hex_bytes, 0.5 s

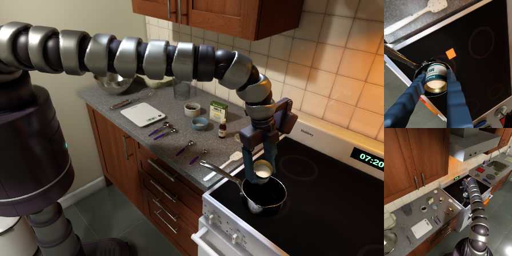R 250 577 643, 26 97 2, 87 -24 44, 59. Camera 688, 0 55 84, 100 0 0

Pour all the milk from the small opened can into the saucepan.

7AC8257FE65AA16A30924
